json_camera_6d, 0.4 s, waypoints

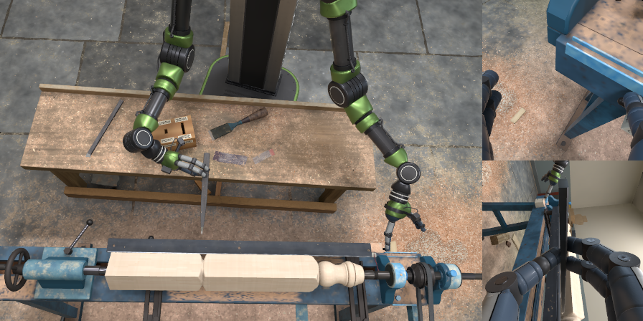R -123 40 1262, 93 35 -8, 6 -37 -93, 0, tips 0 -8 145, 12 10 146, -12 8 145. L 567 265 1333, 34 87 36, -87 43 -22, 126, tips 0 75 145, 12 -74 147, -12 -74 147. Base. Camera 1422, 5 -38 -92
{"right": {"position": [-0.123, 0.040, 1.262], "rotation": [0.353, -0.859, 0.370, 0.058, -0.374, -0.925], "gripper": 0.000, "thumb": [0.000, -0.008, 0.145], "index": [0.012, 0.010, 0.146], "middle": [-0.012, 0.008, 0.145]}, "left": {"position": [0.567, 0.265, 1.333], "rotation": [0.350, 0.236, -0.907, -0.873, 0.434, -0.223], "gripper": 0.126, "thumb": [0.000, 0.075, 0.145], "index": [0.012, -0.074, 0.147], "middle": [-0.012, -0.074, 0.147]}, "base": [0.000, 0.000, 0.000]}

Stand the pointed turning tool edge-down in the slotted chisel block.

{"right": {"position": [-0.121, 0.005, 1.260], "rotation": [0.348, -0.860, 0.372, 0.052, -0.378, -0.924], "gripper": 0.000, "thumb": [0.000, 0.017, 0.131], "index": [0.012, -0.012, 0.134], "middle": [-0.012, -0.014, 0.133]}, "left": {"position": [0.567, 0.259, 1.346], "rotation": [0.350, 0.237, -0.906, -0.873, 0.434, -0.224], "gripper": 0.126, "thumb": [0.000, 0.075, 0.146], "index": [0.012, -0.073, 0.147], "middle": [-0.012, -0.073, 0.146]}, "base": [0.000, 0.000, -0.001]}
